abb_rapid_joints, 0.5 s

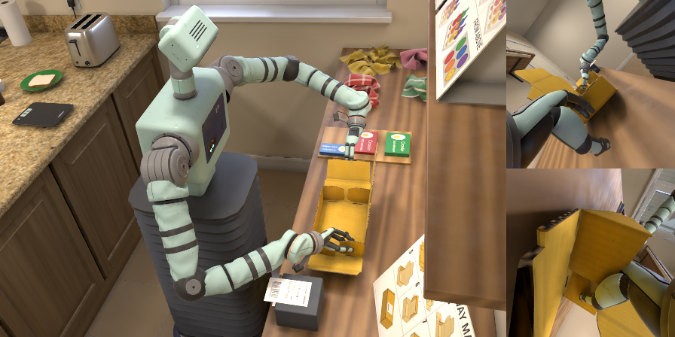R joints 15 37 -34 106 48 -28 -71, 496 -127 42, 89 3 -45, -4 100 0, 0, tips 14 33 104, 18 43 105, 4 43 104. L joints 41 62 -50 83 150 -72 -68, 451 236 67, 0 -32 -95, -1 95 -32, 48, tips 13 -9 104, 18 -69 105, 3 -69 105. Torso joints 314. Base. Camera 590 -1094 1162, -27 72 -64, 96 26 -11
T_ROB_R: MoveAbsJ [15.2,37.0,-33.6,105.7,48.5,-27.8,-70.6], vmax, fine, tool0;
T_ROB_R: g_MoveTo 0.0;
T_ROB_R: Set_thumb [13.7,33.4,103.9];
T_ROB_R: Set_index [17.8,42.9,104.7];
T_ROB_R: Set_middle [3.9,43.0,104.3];
T_ROB_L: MoveAbsJ [41.0,62.2,-50.2,82.6,150.4,-72.0,-67.6], vmax, fine, tool0;
T_ROB_L: g_MoveTo 48.0;
T_ROB_L: Set_thumb [13.1,-8.7,104.0];
T_ROB_L: Set_index [18.2,-69.4,105.1];
T_ROB_L: Set_middle [3.4,-69.3,104.9];
Set_torso [313.6];
Set_base [0.0,0.0,0.0];

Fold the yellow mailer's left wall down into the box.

T_ROB_R: MoveAbsJ [14.3,36.1,-32.8,105.2,49.2,-27.0,-73.5], vmax, fine, tool0;
T_ROB_R: Set_thumb [15.8,59.5,90.9];
T_ROB_R: Set_index [15.8,24.4,94.2];
T_ROB_R: Set_middle [4.0,32.9,98.2];
T_ROB_L: MoveAbsJ [36.4,51.6,-39.3,86.3,145.8,-70.9,-61.5], vmax, fine, tool0;
T_ROB_L: g_MoveTo 48.4;
T_ROB_L: Set_thumb [13.1,-8.8,104.1];
T_ROB_L: Set_index [18.2,-69.6,105.1];
T_ROB_L: Set_middle [3.0,-70.8,105.8];
